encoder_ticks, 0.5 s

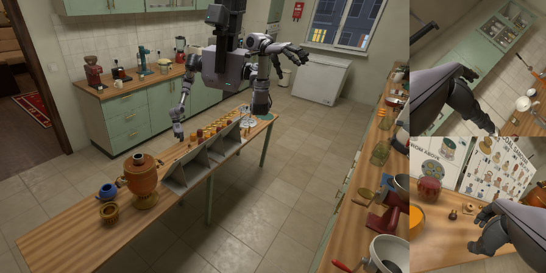R joints -53 26 115 54 -34 -58, 120 -297 76, 0 1 -100, 71 71 0, 42, tips 15 18 124, 23 75 125, 5 75 125, -11 40 66, -27 38 60. L joints 72 17 118 137 110 164, 511 433 867, 27 67 -69, -50 -51 -69, 96, tips 15 12 123, 26 -105 124, 5 -106 125, -16 -106 122, -40 -102 103. Torso joints 609. Base. Camera 1442 469 1117, -77 -32 -55, -40 91 4
1450,2347,3357,2666,1665,1384,42,15,18,124,23,75,125,5,75,125,-11,40,66,-27,38,60,2872,2243,3394,3602,3295,3919,96,15,12,123,26,-105,124,5,-106,125,-16,-106,122,-40,-102,103,609,0,0,2048

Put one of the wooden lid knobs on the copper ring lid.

1451,2346,3357,2665,1664,1384,43,15,18,124,23,74,125,5,76,125,-11,40,66,-27,38,60,2872,2244,3394,3603,3295,3919,96,15,12,123,26,-105,124,5,-106,125,-16,-106,122,-40,-102,103,609,26,-12,2171
